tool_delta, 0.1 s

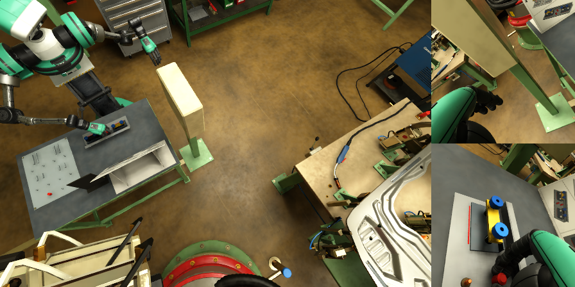R -744 1254 545, 0 100 0, 100 0 -1, 10, tips 14 31 124, 24 55 125, 7 59 125, -10 43 56, -22 41 51. L -418 1038 999, 0 100 0, -63 0 78, 96, tips 15 12 123, 21 -106 124, 4 -106 125, -13 -107 122, -28 -104 102. Base. Camera 1415, 2 94 35, 100 -2 0

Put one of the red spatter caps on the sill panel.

R500500500500500500504t500498500i500503500m500502500r500500500l500500500 L500500500 B500500500
